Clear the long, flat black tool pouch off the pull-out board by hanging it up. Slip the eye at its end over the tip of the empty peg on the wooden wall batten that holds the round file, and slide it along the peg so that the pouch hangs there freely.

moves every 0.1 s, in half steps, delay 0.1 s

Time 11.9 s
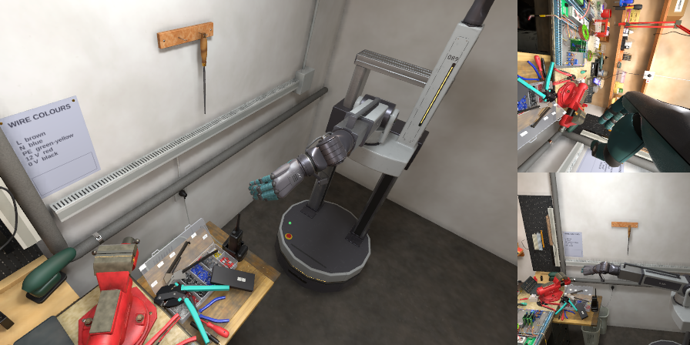C541 R520653398424557530464500407030t515525622i521570623m504570623r488571620l472573608e580625431

R501524493502498495500t500499500i500501500m500501500r500501500l500501500
R500550484501496488500t500495500i500505500m500505500r500504500l500504500
R502570478500494484500t500492500i500508500m500508500r500508500l500508499
R503582476502494483500t500490500i500510500m500510500r500510500l500510498
R504592473503494480500t500489500i500511500m500511500r500511500l500509498
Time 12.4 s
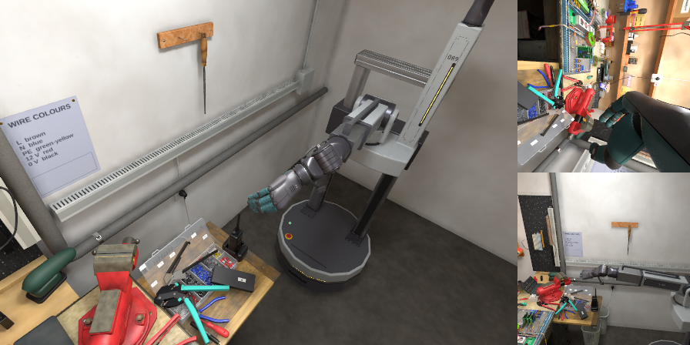C541 R521667394429564528467505406045t515518622i521578623m504578623r488578620l472580607e577633428

R504596473504492478500t500489500i500511500m500511500r500511500l500509498
R502598474503492476500t500488500i500511499m500511500r500511500l500509497
R502600474501492477500t500488500i500510498m500511500r500511500l500508497
R500600475501492477500l500507497
R498600479502492474500i500504499
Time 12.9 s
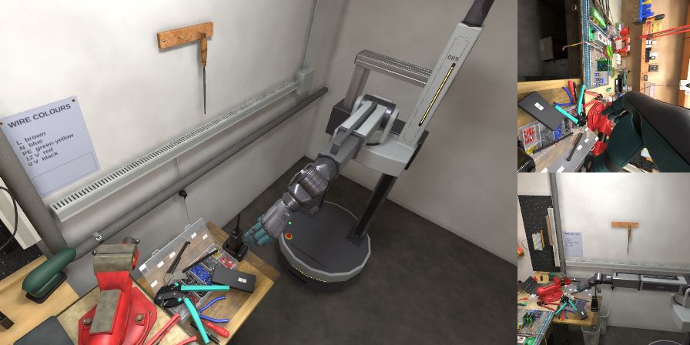C541 R523694387441577526476514404078t515501623i521594622m504594623r488595620l472593603e570649422

R495602482502492474500
R496602484503492476500
R494602485503490476500
R490600490503490476500
R486598494501492477500
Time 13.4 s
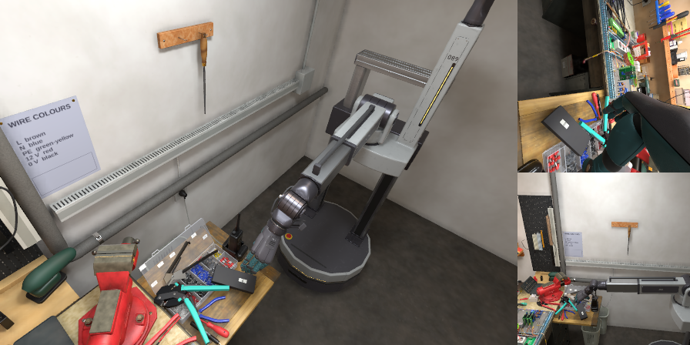C541 R523719383456587524486520403081t515499622i521595622m504596623r488596620l472595602e561663418

R486592499501494477500
R486580503501494481500
R485564506501496486500
R488548507502498490500
R488534507500498496500
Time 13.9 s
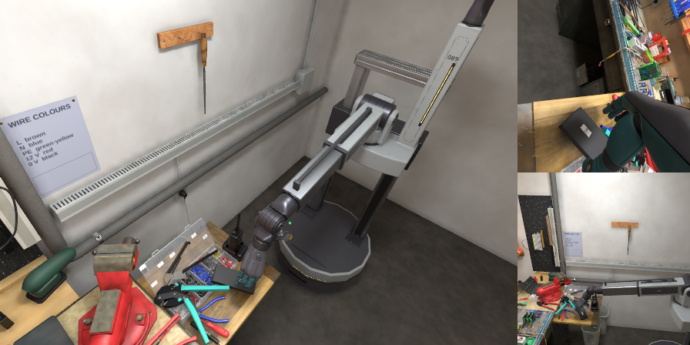C541 R520741383470592524495524403081t515499622i521595622m504596623r488596620l472595602e549680417

R493520504
hold
R500500500
hold
hold
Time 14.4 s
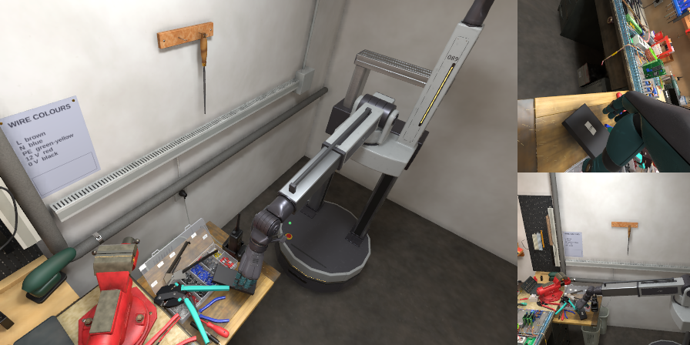C541 R519744384471593524496524403081t515499622i521595622m504596623r488596620l472595602e547684417

hold
hold
hold
R498500501t500502500i500498501m500498500r500503500l500503499
Rr499507498l498502499
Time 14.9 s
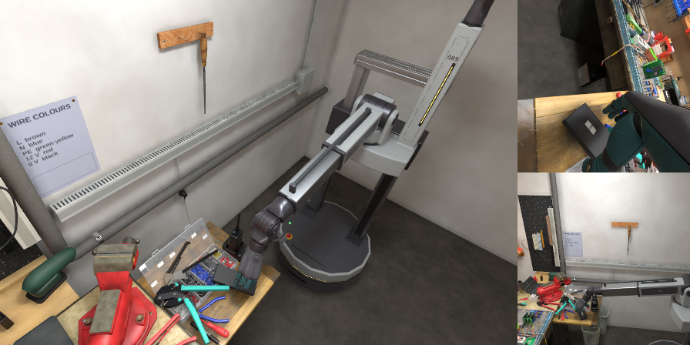C541 R519744384471593524496524403081t515499622i521595622m504596623r488596620l472595602e547684417

hold
Rr499507498l498502499
Rr499507498l498503498
Rr499507498l499504498
Rr499507498l499504498
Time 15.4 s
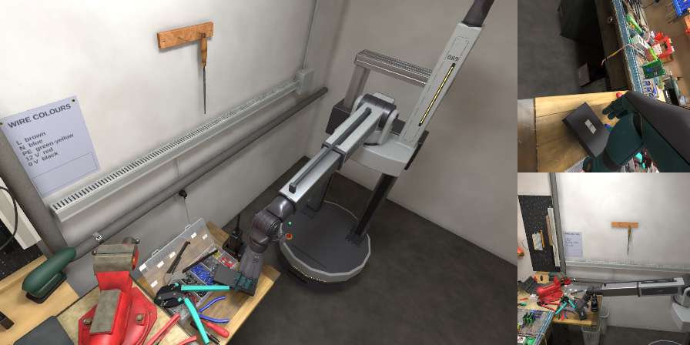C541 R519744384471593524496524403078t515501622i521593622m504594623r486607617l470599600e547684417

Rr499506497l499505497
Rr500506497l499502499
Rr500506497l499502499
Rr500506497l499502499
Rr499506497
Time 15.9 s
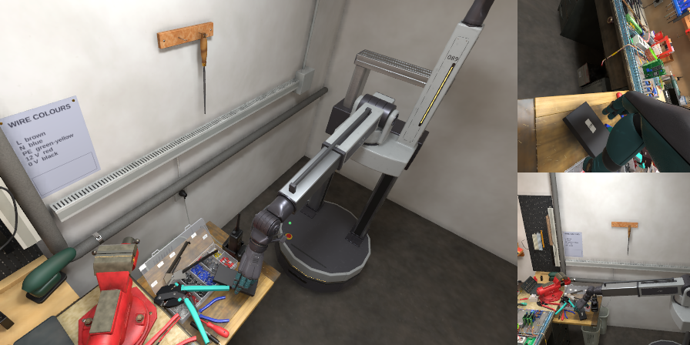C541 R519744384471593524496524403078t515501622i521593622m504594623r485618612l468605597e547684417

Rr499506496l500502499
Rr499506496l500502499
Rr500506496
Rr500506496l499502499
R497500499499502498500r500505496l499503498
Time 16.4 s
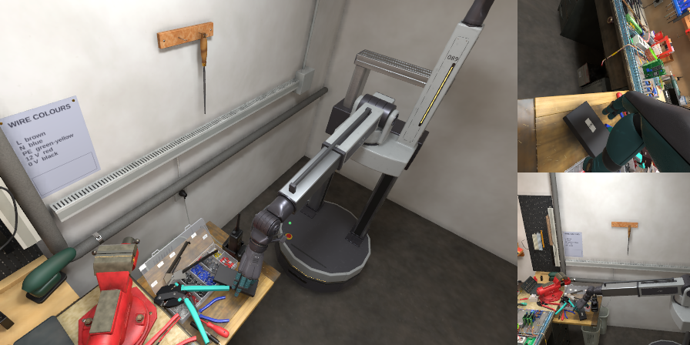C541 R519744384471593524496524403078t515501622i521593622m504594623r485626607l468607595e547684417

R496504497496506497500r499505496
R495510496492512498500l499503498
R493518495489516497500l499503498
R488524495489516497500r500501499
R487532498489514497500r500501499l499503498
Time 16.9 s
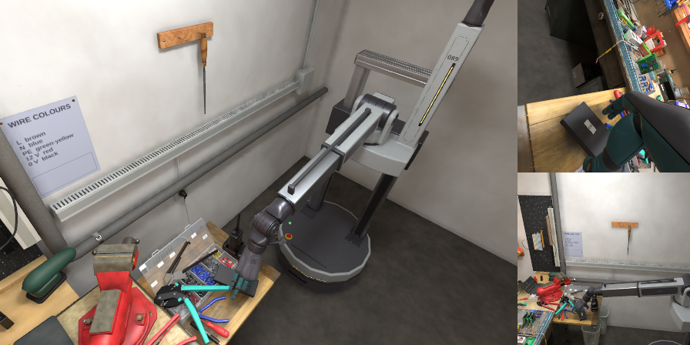C541 R518747383475595521487518402077t515501622i521593622m504594623r484632603l466611592e546686418

R487536500492510498500l499502498
R487532505496506500500l499502498
R489526506497504499500l499502498
R493518504l500502497
R495512503500500500500l500502497
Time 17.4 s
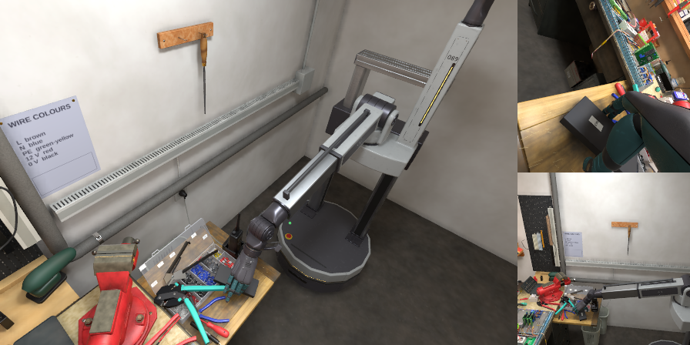C541 R515756383478596517480513403078t515501622i521593622m504594623r484633602l465615588e543695420

Rl499502497
R498502501l499501499
Ri499500500
Rl500500501
Ri499501500
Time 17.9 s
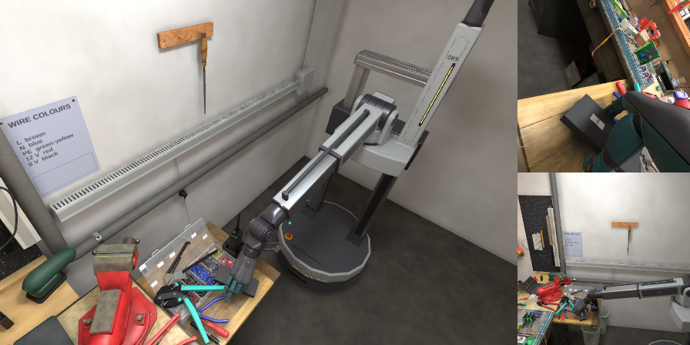C541 R515757383478596518480513403078t515501622i521594622m504594623r484633602l464616586e543696420

hold
Rl500501499
Ri501499500
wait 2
Ri500493501m500494500
Rt500502501i500490501m500490500
Rt502514502i502495501m499493501
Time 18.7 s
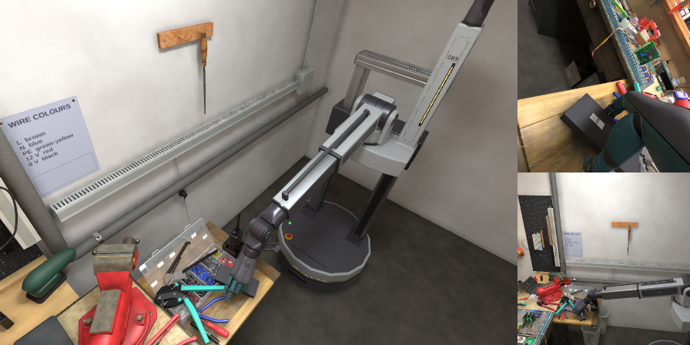C541 R515757383478596518480513403075t515501622i521590622m504591623r484633602l464617586e543696420

Rt502513502i502496501m499494501
Ri502496501m500494501
Rt500506501m500493501
Ri499492501m500492500
Rt499508501m500491499
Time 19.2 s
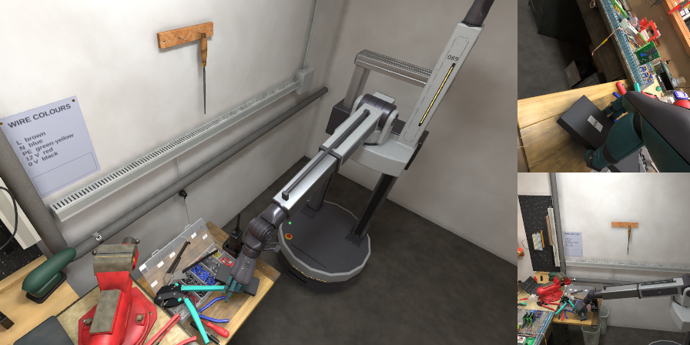C541 R515756383478596518480513403059t516510625i524585623m503582625r484633602l464617586e543696420

Rt498508500
Rt498507500
Rt498506500
hold
R500500500
R503494501
